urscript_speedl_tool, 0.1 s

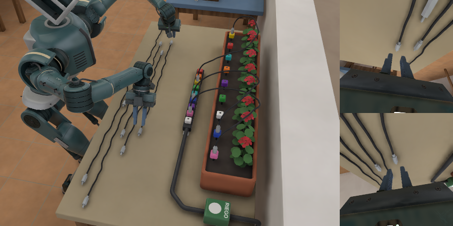R -122 941 904, -9 88 -46, 98 0 -20, 22. L 6 939 1554, 9 88 46, -98 0 19, 22. Base. Camera 1000, 0 70 71, 100 0 0

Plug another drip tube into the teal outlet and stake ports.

speedl(in_tool([0.053, -0.001, 0.087, 0.00, 0.00, 0.00]), a=5) # right
rq_move(203) # right
speedl(in_tool([0.046, 0.000, 0.089, 0.02, 0.00, 0.04]), a=5) # left
rq_move(203) # left
set_base([0.000, 0.000, 0.00])
